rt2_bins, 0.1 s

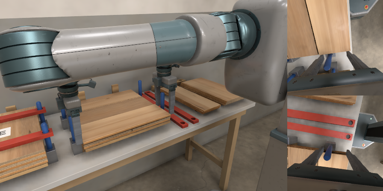R 398 166 93, 0 -3 -100, -100 -1 0, 96. L 396 589 93, 0 2 -100, -100 -1 0, 97. Base. Camera -298 681 524, 80 -46 -39, -51 -86 -2

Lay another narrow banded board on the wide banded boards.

0 128 128 127 128 128 128 65 129 128 127 128 128 128 63 128 128 128
